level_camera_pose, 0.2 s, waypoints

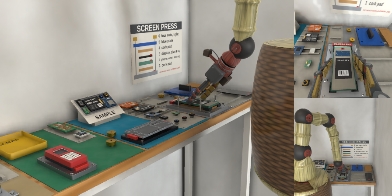R 185 322 1243, -46 74 50, 65 -10 75, 74. Base. Camera 366, -1 25 97, 100 2 0
R546581561454574550565490575074 B500500500

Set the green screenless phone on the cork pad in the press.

R546581561454574550565490575068
